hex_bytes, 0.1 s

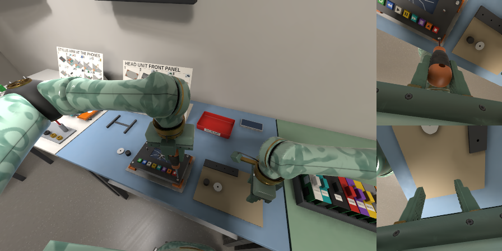R 209 473 156, 0 100 -1, 35 1 94, 52. L -41 351 210, 0 100 0, 99 0 -11, 31. Base. Camera 569, 0 72 69, 100 0 0

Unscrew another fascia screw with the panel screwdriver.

8008008008008008008768027FE8048007FBAC8FFF800800800
